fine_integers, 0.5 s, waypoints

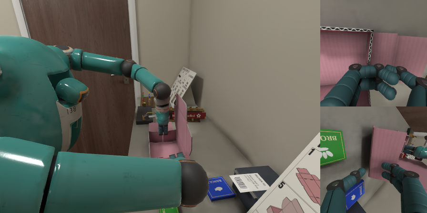R 520 -246 62, 12 77 -62, -17 63 75, 36, tips 0 -27 145, 12 26 146, -12 26 146. L 496 52 27, 1 17 -99, 1 99 17, 0, tips 0 31 129, 12 23 92, -12 22 90. Base. Camera 430 -646 425, 8 94 -33, 100 -9 -2
52040,-24644,6246,-1491,26695,12603,3603,0,-2717,14536,1151,2596,14646,-1152,2596,14620,49644,5160,2673,144,31168,2701,0,0,3106,12927,1151,2321,9216,-1152,2248,9015,0,0,0

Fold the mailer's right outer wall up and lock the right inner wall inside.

52124,-21185,5886,-1470,26523,12934,3603,0,-2724,14533,1151,2574,14643,-1152,2575,14617,49236,5387,1473,228,31116,2875,0,0,3075,12966,1152,2127,9681,-1151,2115,9389,9,-13,-1
